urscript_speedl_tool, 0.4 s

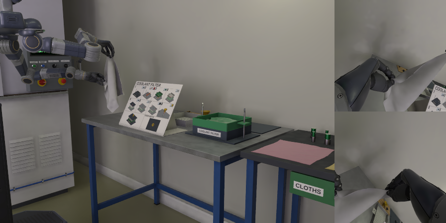R -381 -16 2094, 52 84 13, 49 -42 76, 0, tips 13 43 124, 22 47 125, 3 49 127, -13 47 122, -27 49 109. L -441 147 2159, 83 37 -43, -48 7 -87, 0, tips 13 -39 124, 21 -51 126, 9 -55 127, -13 -47 122, -28 -49 109. Base. Camera 1270, 0 17 99, 100 1 0

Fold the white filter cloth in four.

speedl(in_tool([0.013, 0.025, -0.011, 0.00, -0.13, -0.01]), a=5) # right
rq_move(255) # right
set_thumb([0.000, 0.000, 0.000]) # right
set_index([0.000, 0.000, 0.000]) # right
set_middle([0.000, 0.000, 0.000]) # right
set_ring([0.000, 0.000, 0.000]) # right
set_little([0.000, 0.000, 0.000]) # right
speedl(in_tool([0.001, -0.010, 0.025, 0.01, 0.25, -0.18]), a=5) # left
rq_move(255) # left
set_thumb([0.000, 0.000, 0.000]) # left
set_index([0.000, 0.000, 0.000]) # left
set_middle([0.000, 0.000, 0.000]) # left
set_ring([0.000, 0.000, 0.000]) # left
set_little([0.000, 0.000, 0.000]) # left
set_base([0.000, 0.000, 0.000])
